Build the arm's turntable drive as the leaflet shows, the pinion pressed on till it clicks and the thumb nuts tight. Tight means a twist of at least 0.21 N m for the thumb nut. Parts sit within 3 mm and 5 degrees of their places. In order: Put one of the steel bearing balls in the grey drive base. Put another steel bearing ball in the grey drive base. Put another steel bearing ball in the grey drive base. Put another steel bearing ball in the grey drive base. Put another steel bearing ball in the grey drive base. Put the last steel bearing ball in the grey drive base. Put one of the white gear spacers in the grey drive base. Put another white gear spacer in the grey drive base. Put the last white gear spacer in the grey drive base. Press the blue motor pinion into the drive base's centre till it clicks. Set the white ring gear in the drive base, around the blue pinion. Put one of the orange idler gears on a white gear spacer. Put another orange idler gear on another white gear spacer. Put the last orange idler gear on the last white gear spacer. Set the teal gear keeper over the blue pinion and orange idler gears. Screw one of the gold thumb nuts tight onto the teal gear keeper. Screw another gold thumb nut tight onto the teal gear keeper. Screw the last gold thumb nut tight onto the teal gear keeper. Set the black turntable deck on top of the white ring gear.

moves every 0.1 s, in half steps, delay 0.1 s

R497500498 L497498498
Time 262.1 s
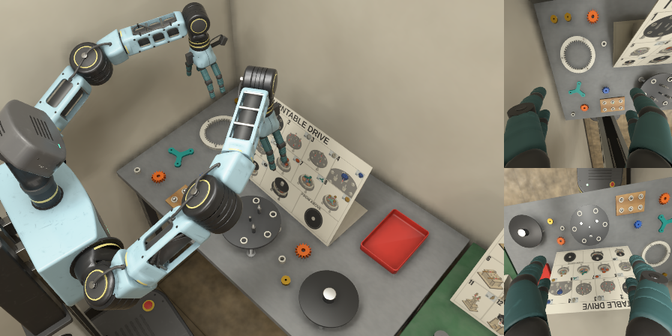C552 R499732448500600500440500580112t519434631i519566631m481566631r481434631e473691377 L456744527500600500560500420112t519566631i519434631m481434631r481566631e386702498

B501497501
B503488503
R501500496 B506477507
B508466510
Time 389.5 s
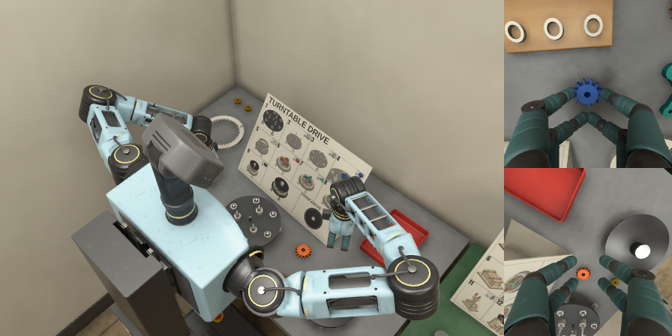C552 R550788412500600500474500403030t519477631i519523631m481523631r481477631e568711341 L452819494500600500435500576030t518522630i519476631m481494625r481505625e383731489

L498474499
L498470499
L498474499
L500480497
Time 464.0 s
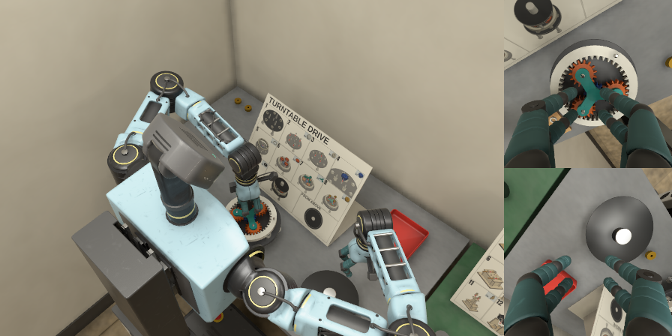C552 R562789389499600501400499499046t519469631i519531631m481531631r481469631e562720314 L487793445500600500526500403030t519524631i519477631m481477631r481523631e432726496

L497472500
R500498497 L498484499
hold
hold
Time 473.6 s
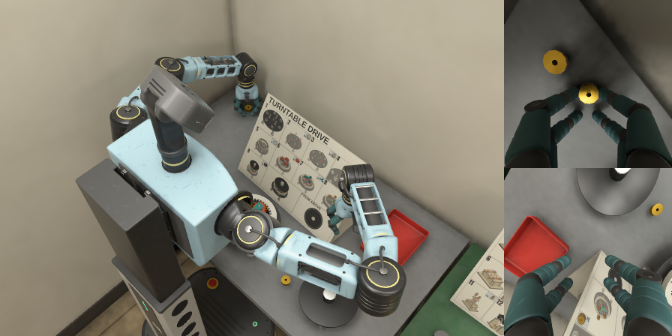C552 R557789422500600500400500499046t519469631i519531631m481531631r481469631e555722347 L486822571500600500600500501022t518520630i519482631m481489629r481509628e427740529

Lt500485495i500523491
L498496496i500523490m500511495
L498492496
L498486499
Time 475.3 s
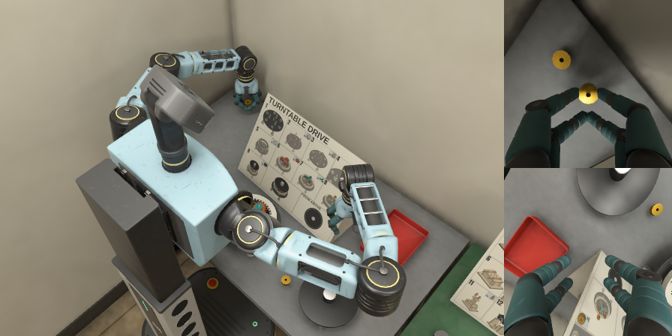C552 R557789422500600500400500499046t519469631i519531631m481531631r481469631e555722347 L486813571500600500600500499021t518519630i519482631m481493627r481505626e423736530

L514406453498526499500e478450508
L517392442497532500500
L519384436499534502500
L519380436499536502500
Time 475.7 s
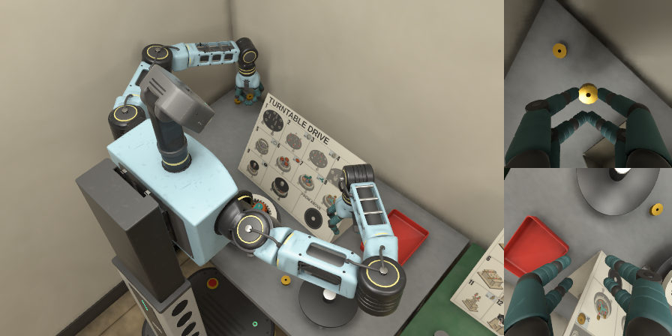C552 R557789422500600500400500499046t519469631i519531631m481531631r481469631e555722347 L488800564501600500599499486021t518518630i519482631m481493627r481505626e420729532

L521380435499536502500
L521380435497536500500
L519382431497536500500
L515384426497536500500e505452494
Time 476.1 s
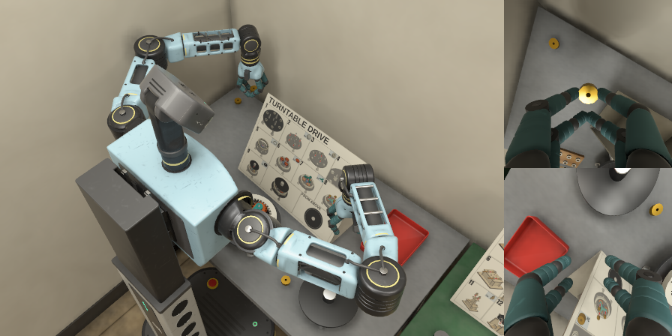C552 R557789422500600500400500499046t519469631i519531631m481531631r481469631e555722347 L491780554500600501594500466021t518518630i519482631m481493627r481505626e417722532

L507392414499536502500
L498400405499536502500
L491412394499536502500
L484422388499536502500
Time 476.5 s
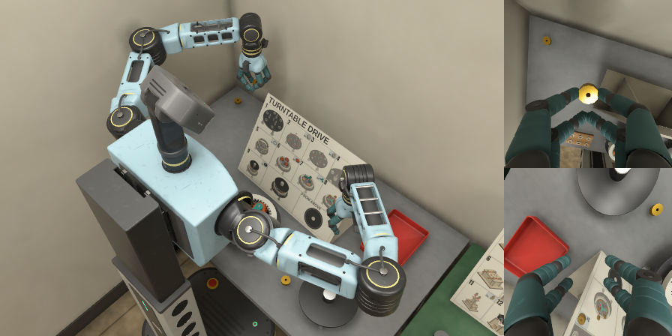C552 R557789422500600500400500499046t519469631i519531631m481531631r481469631e555722347 L493762540501600501585500447021t518518630i519482631m481493627r481505626e416714531

L479430382499534502500
L475438379497534500500
L474448375497536500500e498472493
L470466373496536502500
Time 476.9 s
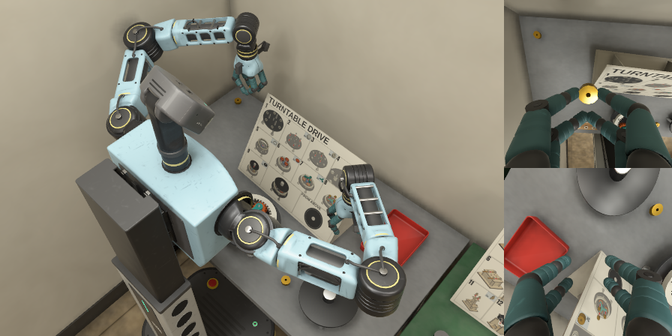C552 R557789422500600500400500499046t519469631i519531631m481531631r481469631e555722347 L490749521501600501573500431021t518518630i519482631m481493627r481505626e415710530

L470494373498536503500
L472528377498536503500
L476560387499536502500
L478584399497536500500
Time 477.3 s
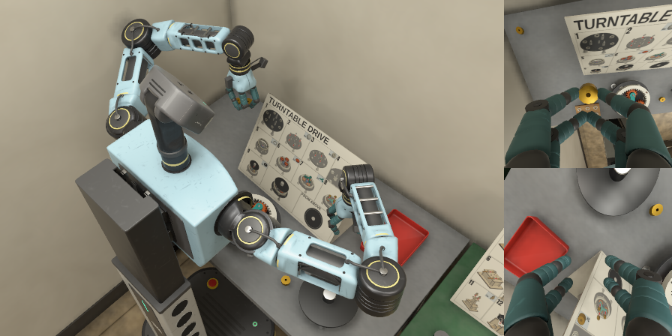C552 R557789422500600500400500499046t519469631i519531631m481531631r481469631e555722347 L484748498500600501555501416021t518518630i519482631m481493627r481505626e416707529

L478600409497536500500
L479604413496536502500e536530503
L485602409497536500500
L494596404497536500500
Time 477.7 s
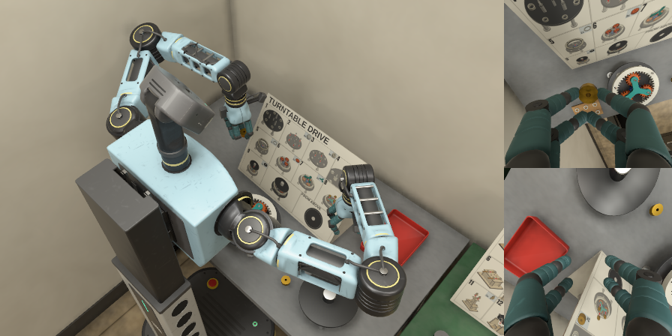C552 R557789422500600500400500499046t519469631i519531631m481531631r481469631e555722347 L481765483500600501536501407021t518518630i519482631m481493627r481505626e422712530

L509576395497534500500
L525556390497534500500
L540536391498532499500
L546528399498530499500
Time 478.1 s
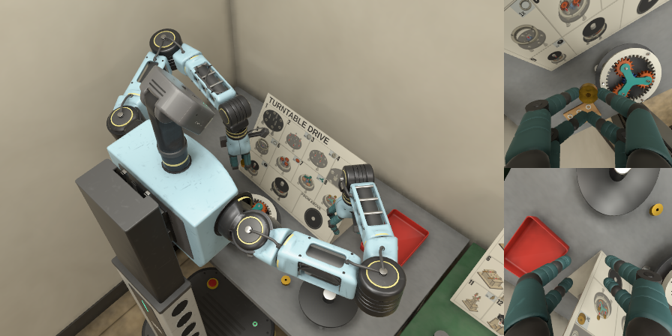C552 R557789422500600500400500499046t519469631i519531631m481531631r481469631e555722347 L482776468499600501519501402021t518518630i519482631m481493627r481505626e435715527

L543542419498530499500
L533562439498528499500
L520574462497524498500e545530472
L509572479497520498500e526528483
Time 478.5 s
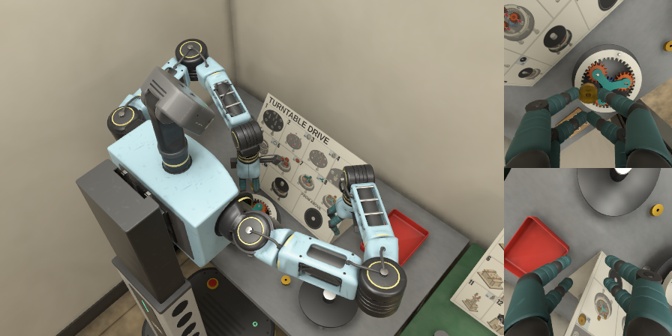C552 R557789422500600500400500499046t519469631i519531631m481531631r481469631e555722347 L489783453498600501502501400021t518518630i519482631m481493627r481505626e452718518

L502556491498514499500e513524493
L500538497
L498520499
hold
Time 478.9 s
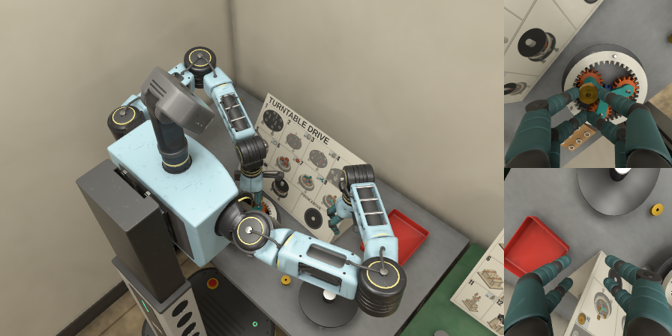C552 R557789422500600500400500499046t519469631i519531631m481531631r481469631e555722347 L491794451499600500492500400021t518518630i519482631m481493627r481505626e455722516

hold
hold
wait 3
L498504496
L498510493
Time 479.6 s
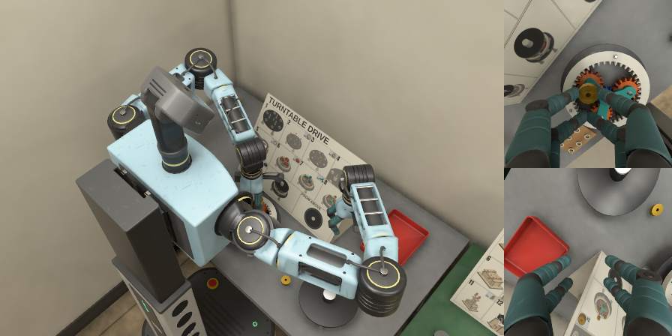C552 R557789422500600500400500499046t519469631i519531631m481531631r481469631e555722347 L491795451499600500492500400021t518518630i519482631m481493627r481505626e455723516

L497512495
L497512498
L497510498501502498500
L498508499
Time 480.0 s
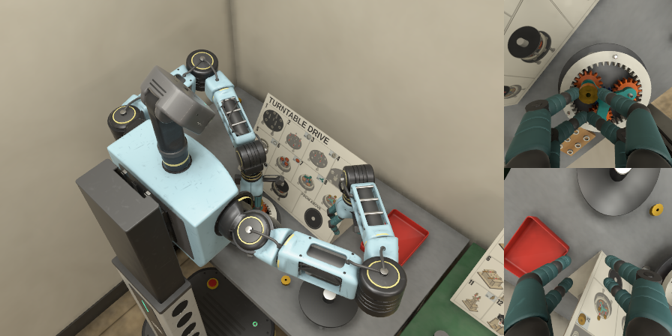C552 R557789422500600500400500499046t519469631i519531631m481531631r481469631e555722347 L491797450499600500492500400021t518518630i519482631m481493627r481505626e456724515

L498506499
L497506500500500500500
L497506500
hold
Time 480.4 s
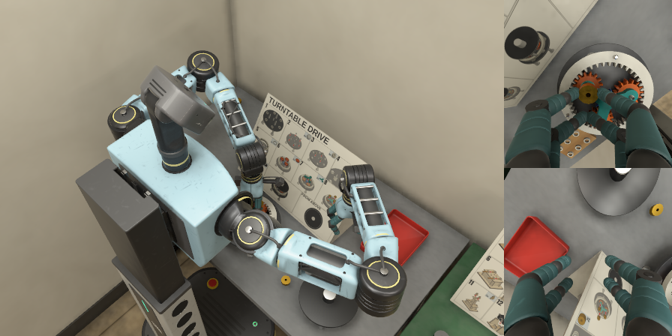C552 R557789422500600500400500499046t519469631i519531631m481531631r481469631e555722347 L491798450499600501492501400021t518518630i519482631m481493627r481505626e456725515

L496504499
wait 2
L496502502500512500500
L496502505500526500500
L498502506500548500500
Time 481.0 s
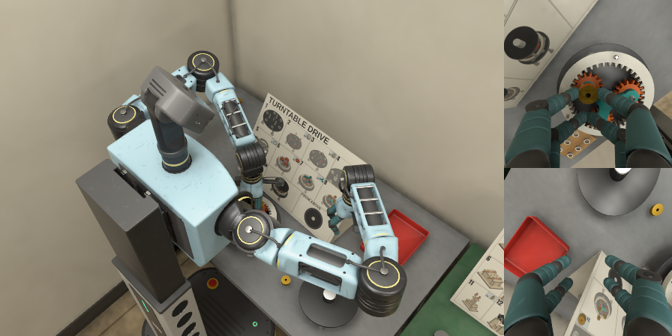C552 R557789422500600500400500499046t519469631i519531631m481531631r481469631e555722347 L491799450500600501490501400021t518518630i519482631m481493627r481505626e456725515

L500502510500568500500
L503502512500596500500
L506502515502620501500e497488500
Re502500501 L512502514502634501500e498490499
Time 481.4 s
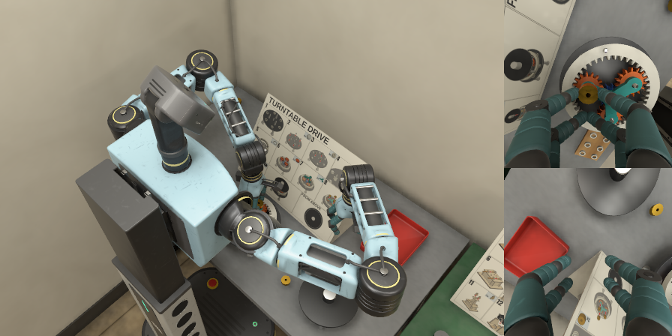C552 R557789422500600500400500499046t519469631i519531631m481531631r481469631e555722347 L491799451500600501456501410021t518518630i519482631m481493627r481505626e455725516

L513502513502640501500e501490498
L515502510500642500500e504492495
L516502505500644500500e505496497
Re502502501 L517502501500644500500e509496492
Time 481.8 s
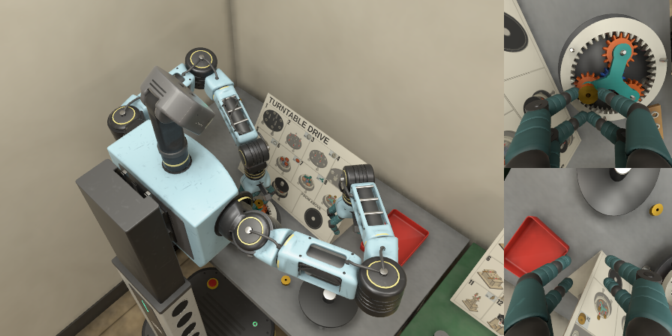C552 R557789422500600500400500499046t519469631i519531631m481531631r481469631e555722347 L494799453500600501405501468021t518518630i519482631m481493627r481505626e455723516

L518502496502642501500e513496490
L516502492500642500500e513496487
Re500500500 L514502488501642498500
L510502485501642498500
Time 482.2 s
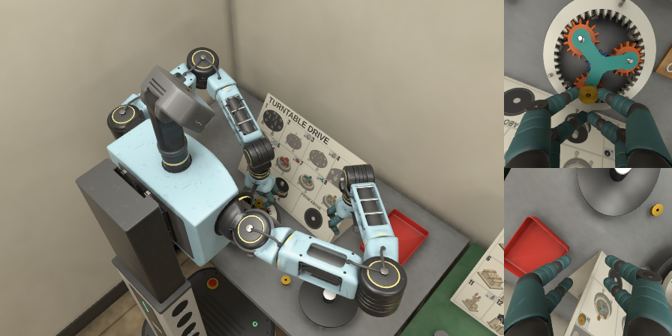C552 R557789422500600500400500499046t519469631i519531631m481531631r481469631e555722347 L497799453501600500413500549021t518518630i519482631m481493627r481505626e457722514

L506500482501642498500
L503502480500642500500
L500502480500642500500
L496502479500642500500
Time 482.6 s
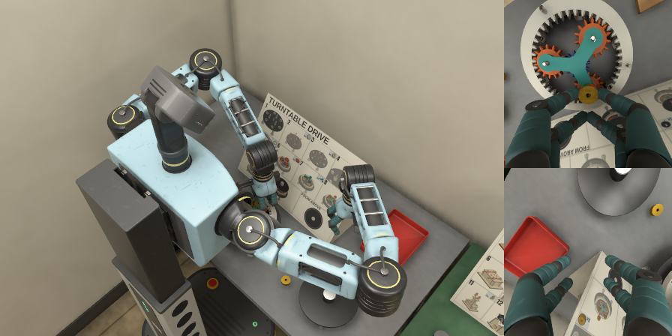C552 R557789422500600500400500499046t519469631i519531631m481531631r481469631e555722347 L499799450501600500477501597021t518518630i519482631m481493627r481505626e459721512

L490502480501642498500
L486500482501642498500e509498492
L482500484500642500500e506494492
L480502487500640500500e505494494
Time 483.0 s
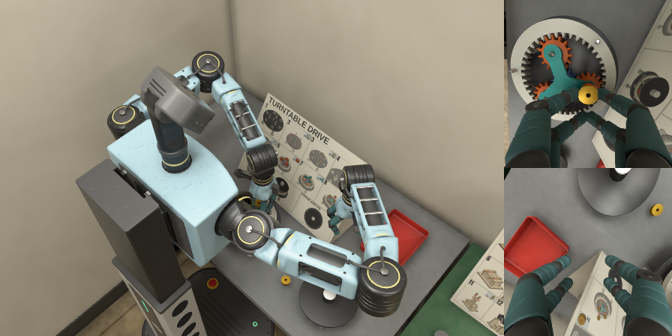C552 R557789422500600500400500499046t519469631i519531631m481531631r481469631e555722347 L498799447500600499557500582021t518518630i519482631m481493627r481505626e461722510

L477502490500640500500
L477500494500640500500
L476500499500642500500
L476500504500642500500e493494505
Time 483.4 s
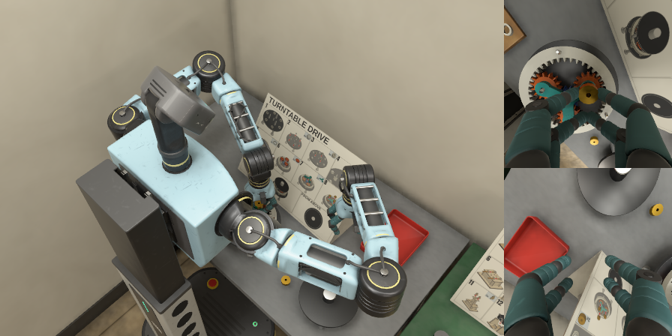C552 R557789422500600500400500499046t519469631i519531631m481531631r481469631e555722347 L495799445500600499599500514021t518519630i519482631m481493627r481505626e461721510

L477500507500642500500e491492508
L479500511500640500500e489492511
L483500512499626502500e489496511
L488500509499586502500e493498505
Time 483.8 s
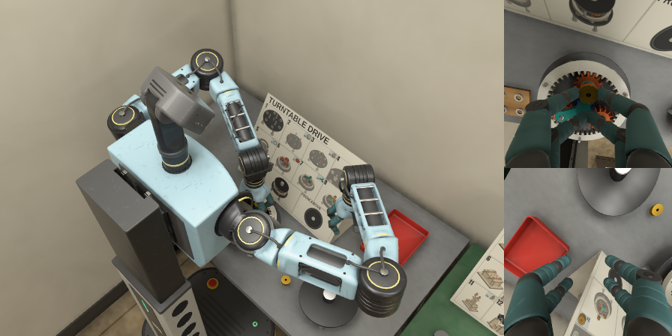C552 R557789422500600500400500499046t519469631i519531631m481531631r481469631e555722347 L492799446499600500577501436021t518519630i519482631m481493627r481505626e460720511

L493500505
L496500502500514500500
hold
hold
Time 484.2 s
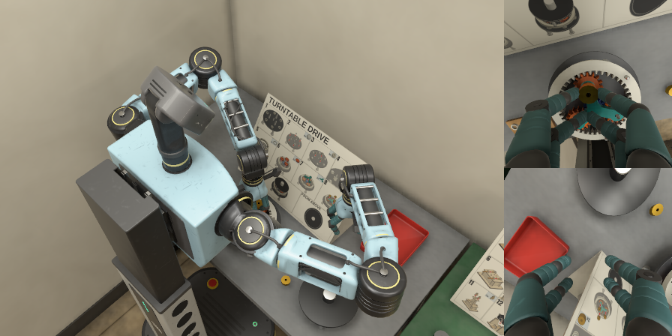C552 R557789422500600500400500499046t519469631i519531631m481531631r481469631e555722347 L491799447499600500548501412021t519519630i519482631m481493627r481505626e459719512

L496502499500496500500t500489497i500518493m500508496r500493497
L497502498500492500500t500496499i500506498m500503499r500497499
L498500496500480500500t500501500i500499500m500499500r500501500
L499500494500464500500t500503500i500497500m500497500r500503500
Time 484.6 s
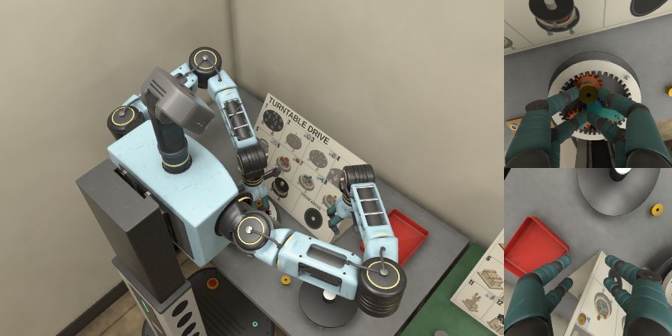C552 R557789422500600500400500499046t519469631i519531631m481531631r481469631e555722347 L491799447499600500549501413021t519519631i519482631m481493627r481505627e459719512

L503500492500430500500t500503500i500497500m500497500r500503500
L509500489501396498500
L514500488501370498500i500499500e513502487
L517500491501360498500m500494501r500507501
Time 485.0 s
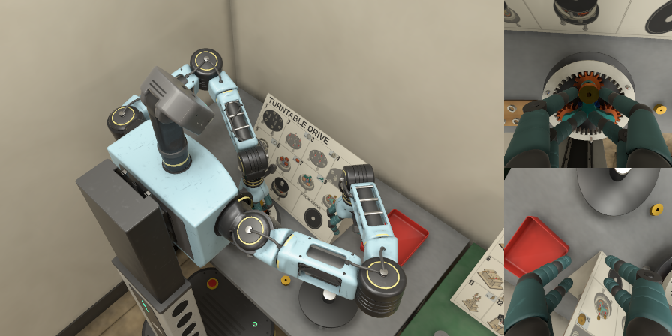C552 R557789422500600500400500499046t519469631i519531631m481531631r481469631e555722347 L492799446499600500576501435028t519522631i519478631m481490628r481508627e460720511

L519500495501358498500t500499500m500494501
L520500498501358498500m500493502r500508502
L518500504501358498500m500493502r500508502
L517500508501358498500i500499500m500494502r500507502e502504501
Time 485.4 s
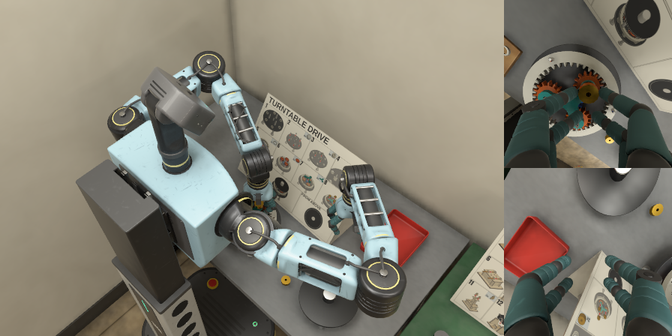C552 R557789422500600500400500499046t519469631i519531631m481531631r481469631e555723347 L495799445500600500599500512028t519522631i519478631m481484629r481514628e462721509

L516498512501358498500e500500500
L513498515500358500500e495502506
L508500519500358500500t500501500r500501501e492500507
L504498521500358500500r500501501
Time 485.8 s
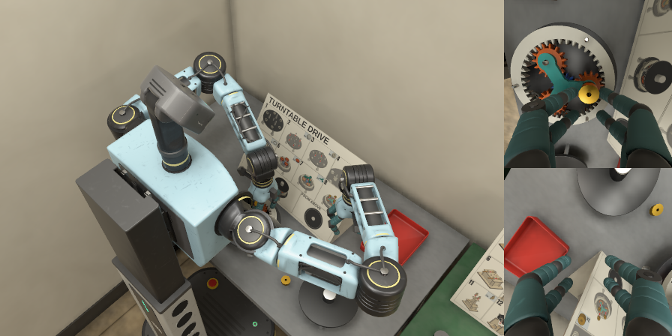C552 R557789422500600500400500499046t519469631i519531631m481531631r481469631e555722347 L499799447500600500549500587029t519522631i519477631m481479631r481521630e462722510

L498500522501358498500
L496498522501358498500m500499500
L491500521500358500500
L488500519500356500500e485500516
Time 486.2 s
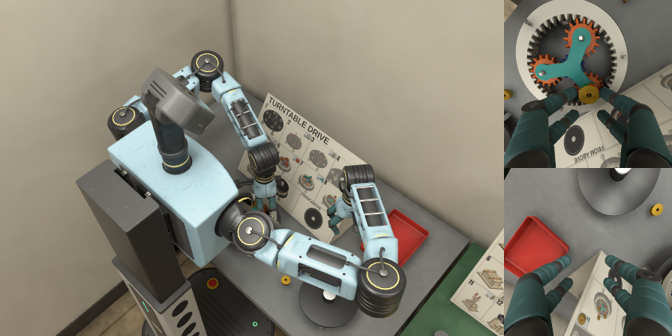C552 R557789422500600500400500499046t519469631i519531631m481531631r481469631e555723347 L499799450500600501468499595030t519523631i519477631m481478631r481522631e459722512

Re500492503 L483500515500356500500e485498516
L480500512500358500500r500501500e485498513
L477500510500358500500e483504515
L478498506500358500500e486502512
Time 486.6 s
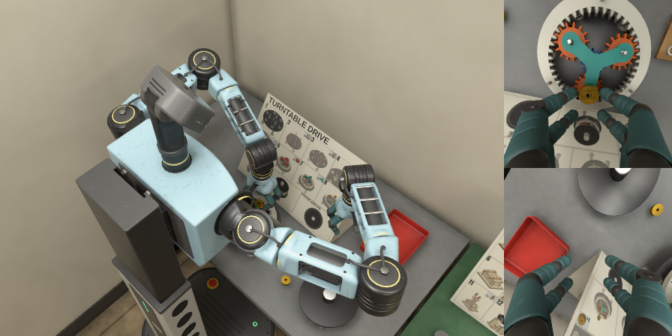C552 R557789422500600500400500499046t519469631i519531631m481531631r481469631e555722347 L497799453499600500413499549030t519523631i519477631m481478631r481522631e457722514

L476498501500358500500
L475500496501358498500
L477498490500358500500
L480500487500356500500e500506500
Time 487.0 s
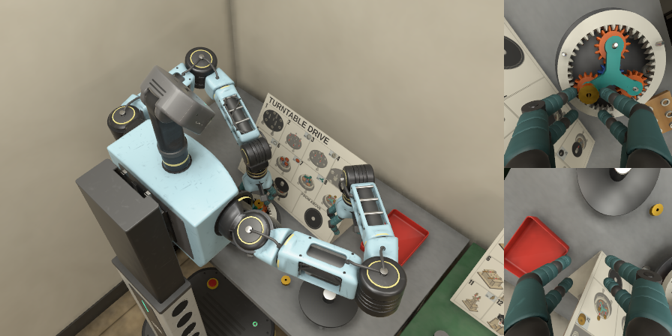C552 R557789422500600500400500499046t519469631i519531631m481531631r481469631e555722347 L494799454500600500405500468030t519523631i519477631m481478631r481523631e455723516

L482500484500358500500e503504500
L485500483500366500500e505504497
L490500487500404500500
L493500492500448500500
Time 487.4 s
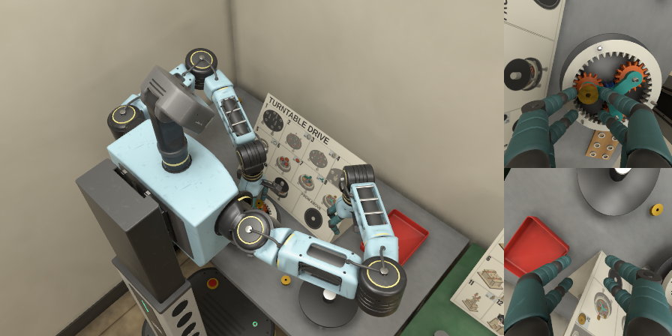C552 R557789422500600500400500499046t519469631i519531631m481531631r481469631e555721347 L491799451500600500459500409030t519523631i519477631m481478631r481523631e455723516

hold
hold
hold
hold
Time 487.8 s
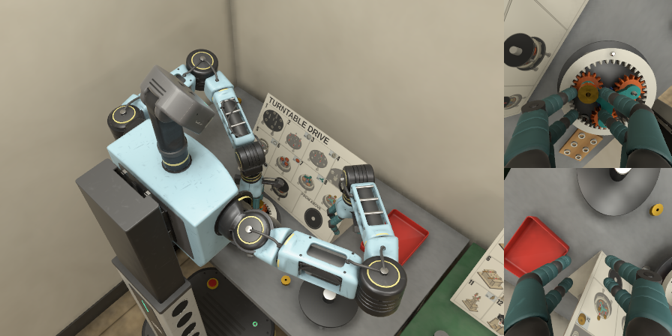C552 R557789422500600500400500499046t519469631i519531631m481531631r481469631e555722347 L491799450500600500481500402030t519523631i519477631m481478631r481523631e456724516

L497500500500502500500t500496500i500505500m500504500r500495500
L497500500500506500500
L497500500500508500500t500496500m500504500r500495500
L499498502500510500500t500501500i500499500m500504500r500496500
L498498503500518500500t500496499i500507498m500505499r500494498
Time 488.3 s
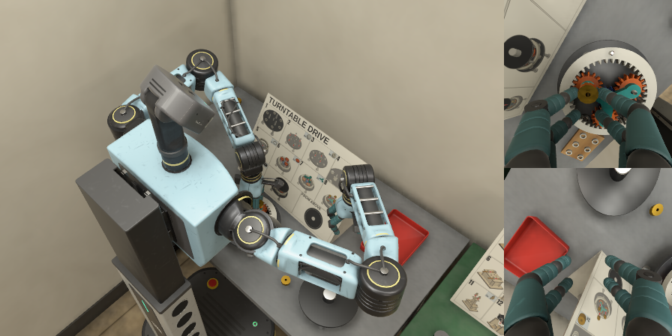C552 R557789422500600500400500499046t519469631i519531631m481531631r481469631e555722347 L490799450500600500478500402024t519520631i519480631m481482631r481518631e456724516

L501500506500534500500t500488496i500520493m500516494r500483493
L503500510500570500500t500480492i500530486m500526487r500474487
L507500513500604500500t500480491i500531484m500524487r500477487
L510498516500626500500t500479491i500532484r500482490
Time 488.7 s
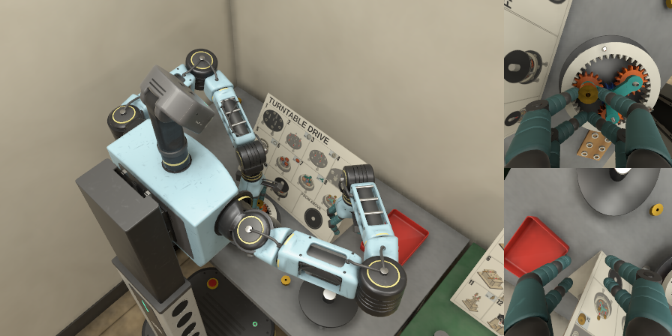C552 R557789422500600500400500499046t519469631i519531631m481531631r481469631e555722347 L491799451500600500453499412020t519518630i519482631m481494627r481505626e455724516

L515498514498634499500i500532483e498490499
L518498509498638499500e504488495
L519498505498640499500
L520498500500640500500
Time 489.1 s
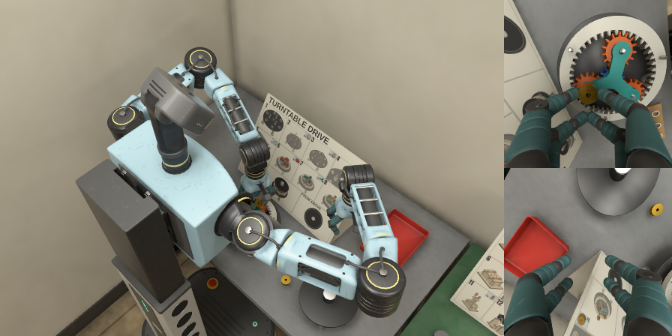C552 R557789422500600500400500499046t519469631i519531631m481531631r481469631e555722347 L494799454499600500402499480020t519518630i519482631m481494627r481505626e455722516

L521498496501640498500
L519498492501640498500e515498487
L517498488498638499500e515496487
L515498484500638500500e517496485
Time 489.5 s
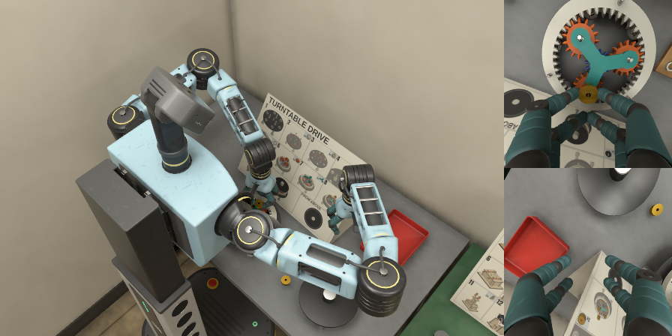C552 R557789422500600500400500499046t519469631i519531631m481531631r481469631e555722347 L497799453500600500413499550020t519518630i519482631m481494627r481505626e457722514

L510498480500638500500e518498484
L507498478500640500500e515500487
L503498477500640500500e515498484
L499498476500640500500e514498485
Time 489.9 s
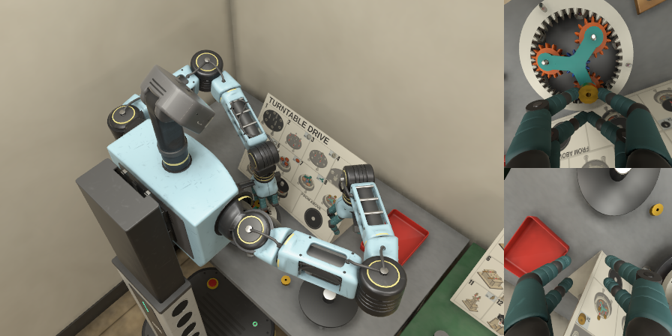C552 R557789422500600500400500499046t519469631i519531631m481531631r481469631e555722347 L500799450500600500487499599020t519518630i519482631m481494627r481505626e460722511

L493498477500638500500e511502489
L489498479500638500500e508500493
L485500480500638500500e507498495
Re502500501 L481498482500640500500e504496495
